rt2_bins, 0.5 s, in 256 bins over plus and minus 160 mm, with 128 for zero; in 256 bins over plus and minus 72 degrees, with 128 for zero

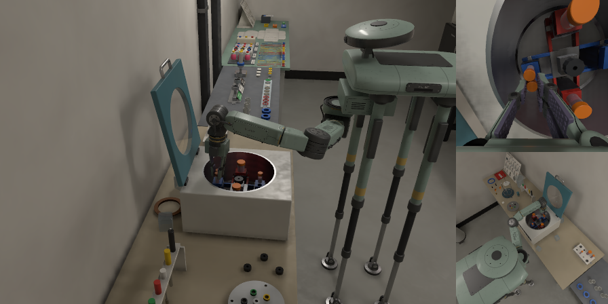R 708 309 189, 3 0 -100, -98 22 -2, 18. Base. Camera 501 1542 1036, 11 -85 -52, -99 -13 0

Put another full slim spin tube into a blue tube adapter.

0 128 128 128 128 128 128 184 128 128 128
